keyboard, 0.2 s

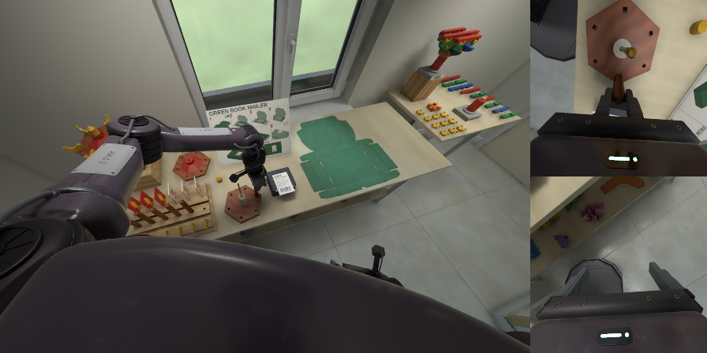R 292 681 47, 7 94 33, 97 0 -22, 110. L -40 691 371, 0 100 1, -45 -1 90, 24. Base. Camera 820, 0 85 52, 100 0 0

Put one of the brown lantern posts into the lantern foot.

L> z18
